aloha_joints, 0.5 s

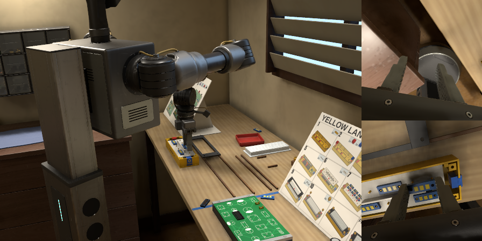R joints 92 1 -112 118 -70 -8 51, 368 -39 834, 0 0 -100, -45 -89 0, 43. L joints 102 48 -118 137 -71 -8 8, 369 304 880, 0 0 -100, 21 -98 0, 47. Torso joints 716. Base. Camera -565 -1069 1415, 62 71 -32, 74 -67 -6
[1.782, 0.829, -2.057, 2.384, -1.241, -0.136, 0.135, 0.43, 1.609, 0.023, -1.955, 2.051, -1.214, -0.139, 0.895, 0.39, 0.716, 0.000, 0.000, 0.000]

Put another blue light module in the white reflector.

[1.782, 0.830, -2.057, 2.384, -1.241, -0.136, 0.135, 0.43, 1.596, 0.026, -1.964, 2.038, -1.210, -0.150, 0.879, 0.30, 0.716, 0.000, 0.000, 0.000]
